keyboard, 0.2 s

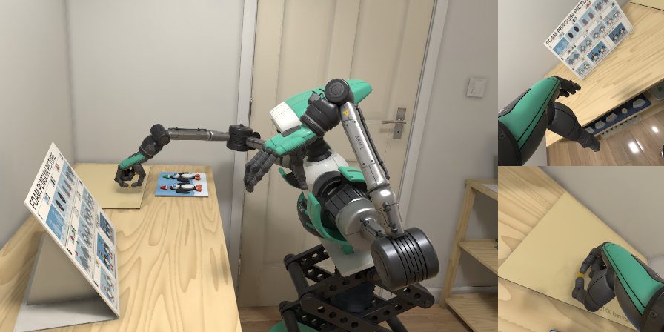R -386 533 1374, 0 100 1, -100 0 -7, 2, tips 18 34 106, 18 57 107, 6 44 68, -10 41 61, -21 40 55. L 79 289 823, -1 100 0, 99 1 13, 96, tips 15 12 123, 21 -106 124, 4 -106 125, -13 -107 122, -28 -104 102. Base. Camera 561, 2 29 96, 100 -7 0

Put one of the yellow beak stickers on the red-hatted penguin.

R> d21 r13 w11 q1 x2
